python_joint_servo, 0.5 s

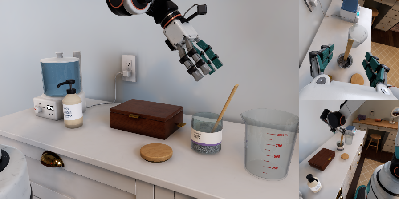R joints 13 21 132 -39 82 -100, 557 -263 237, 0 -66 -75, -100 0 0, 100. Torso joints 82. Camera -145 -475 353, 84 48 -27, 49 -87 0
arm.servo_j([0.226, 0.371, 2.297, -0.689, 1.424, -1.740])
arm.gripper.move(0.100)
torso.move(0.082)

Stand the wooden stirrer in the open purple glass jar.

arm.servo_j([0.221, 0.357, 2.277, -0.692, 1.426, -1.736])
